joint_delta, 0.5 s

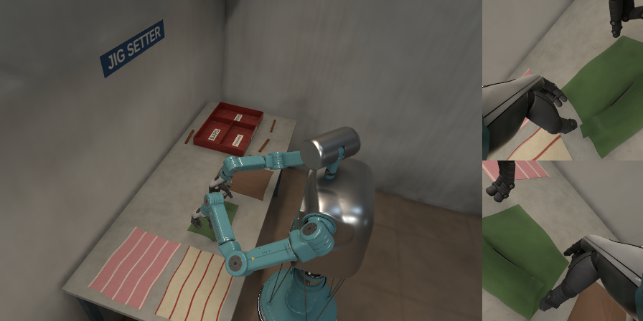R joints 59 16 -52 87 34 -93 45, 545 -89 78, -26 -2 -97, 96 6 -26, 70, tips 15 -12 123, 15 103 125, 6 44 74. L joints 58 20 -52 90 35 -93 45, 543 112 77, -26 1 -97, -96 5 26, 42, tips 15 -18 125, 21 -76 126, 4 -74 125. Torso joints 295. Base. Camera 168 943 1292, 20 -73 -66, -95 -31 6

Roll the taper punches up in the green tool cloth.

R500500500500500500500501t500500500i500503499m500500500 L500500500500500500500529t500530499i495471498m502531450 B500500500
